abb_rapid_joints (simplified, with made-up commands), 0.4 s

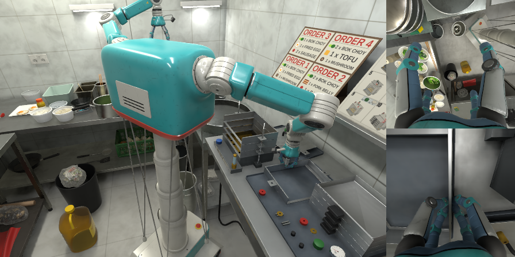R joints 36 70 -76 89 73 -51 24, 364 -462 35, 0 0 -100, 99 14 0, 2, tips 0 -7 122, 8 0 122, 0 8 123, -8 0 123. L joints 85 88 -54 99 -70 112 -54, 397 415 536, 0 0 -100, 0 -100 0, 126, tips 0 73 123, 73 0 123, 0 -73 123, -73 0 123. Torso joints 658. Base. Camera -541 -649 746, 65 56 -52, 65 -76 -2
T_ROB_R: MoveAbsJ [36.1,69.9,-75.8,89.1,72.7,-50.6,23.7], v10, fine, tool0;
T_ROB_R: g_MoveTo 2.1;
T_ROB_R: Set_thumb [0.0,-7.3,122.2];
T_ROB_R: Set_index [8.3,0.0,122.3];
T_ROB_R: Set_middle [0.0,8.2,122.6];
T_ROB_R: Set_ring [-7.6,0.0,123.1];
T_ROB_L: MoveAbsJ [84.9,87.9,-53.9,99.3,-70.3,111.7,-53.8], v10, fine, tool0;
T_ROB_L: g_MoveTo 126.1;
T_ROB_L: Set_thumb [0.0,72.7,123.1];
T_ROB_L: Set_index [72.8,0.0,123.1];
T_ROB_L: Set_middle [0.0,-72.8,123.1];
T_ROB_L: Set_ring [-72.8,0.0,123.1];
Set_torso [657.9];
Set_base [0.0,0.0,0.0];

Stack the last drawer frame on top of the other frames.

T_ROB_R: MoveAbsJ [42.2,78.5,-74.4,99.5,78.5,-57.4,26.0], v200, fine, tool0;
T_ROB_R: g_MoveTo 0.0;
T_ROB_R: Set_thumb [0.0,21.6,97.2];
T_ROB_R: Set_index [-29.5,0.0,83.4];
T_ROB_R: Set_middle [0.0,-30.8,81.2];
T_ROB_R: Set_ring [32.3,0.0,80.2];
T_ROB_L: MoveAbsJ [84.9,88.0,-53.8,99.3,-70.2,111.8,-53.8], v10, fine, tool0;
